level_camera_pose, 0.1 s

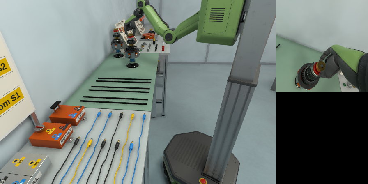R -67 251 1274, 0 100 0, -89 0 45, 16, tips 5 24 124, 24 67 125, 6 45 70, -10 42 62. Base. Camera 1303, -2 51 86, 100 4 0
R483563568500600500411500545016t500500500i500500500m500500500r500500500 B500500500

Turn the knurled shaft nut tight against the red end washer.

R483563568500600500411500545004t512509498i492491498m500500499
